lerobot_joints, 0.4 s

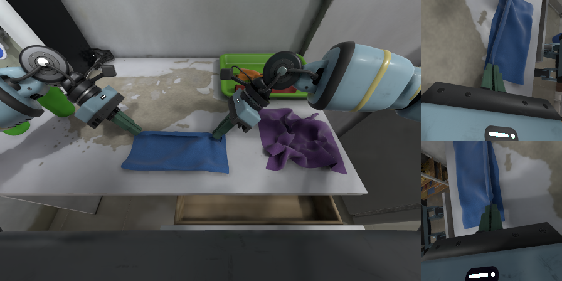R joints 125 35 -93 103 -62 57 -26, 478 -20 152, -22 61 -76, 96 0 -28, 2. L joints 107 58 -69 101 -62 80 -45, 491 213 151, -22 -61 -76, -96 -1 28, 2. Torso joints 239. Base. Head 0 57. Camera 234 0 496, 54 0 -84, 0 -100 0
{"right_j1.pos": 124.7, "right_j2.pos": 35.3, "right_j3.pos": -93.3, "right_j4.pos": 103.1, "right_j5.pos": -61.9, "right_j6.pos": 57.4, "right_j7.pos": -26.4, "right_grip.pos": 2, "left_j1.pos": 106.8, "left_j2.pos": 57.8, "left_j3.pos": -69.5, "left_j4.pos": 100.9, "left_j5.pos": -61.9, "left_j6.pos": 80.4, "left_j7.pos": -44.8, "left_grip.pos": 2, "t1.pos": 239.1, "forward.pos": 0.0, "left.pos": 0.0, "turn_left.pos": 0.0, "pan.pos": -0.1, "tilt.pos": 57.4}

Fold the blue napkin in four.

{"right_j1.pos": 125.1, "right_j2.pos": 35.9, "right_j3.pos": -93.8, "right_j4.pos": 105.0, "right_j5.pos": -64.8, "right_j6.pos": 55.7, "right_j7.pos": -26.1, "right_grip.pos": 4, "left_j1.pos": 106.1, "left_j2.pos": 59.3, "left_j3.pos": -69.0, "left_j4.pos": 103.4, "left_j5.pos": -63.7, "left_j6.pos": 78.1, "left_j7.pos": -45.6, "left_grip.pos": 3, "t1.pos": 239.1, "forward.pos": 0.0, "left.pos": 0.0, "turn_left.pos": 0.0, "pan.pos": -0.2, "tilt.pos": 57.2}
